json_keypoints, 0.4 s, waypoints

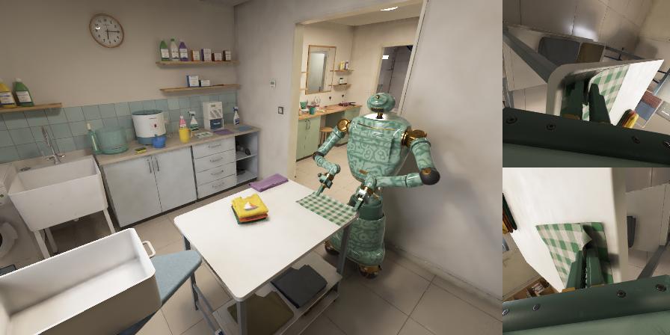R 494 -122 820, 71 0 -71, -71 -1 -71, 4. L 487 149 822, 72 -1 -70, 70 1 72, 10. Base. Camera 1729 707 1637, -56 -73 -40, -79 62 -2
{"right": {"points": [408.9, -121.8, 904.8, 502.4, -121.8, 828.6, 485.5, -122.2, 811.6]}, "left": {"points": [401.5, 150.4, 905.6, 497.8, 149.2, 832.5, 476.9, 148.9, 811.0]}, "base": [0.0, 0.0, 0.000]}

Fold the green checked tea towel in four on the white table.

{"right": {"points": [412.7, -121.8, 911.7, 512.2, -121.7, 841.6, 483.0, -122.3, 812.3]}, "left": {"points": [405.4, 150.8, 913.0, 505.6, 149.6, 843.9, 476.8, 149.3, 814.4]}, "base": [0.2, 0.0, 0.000]}
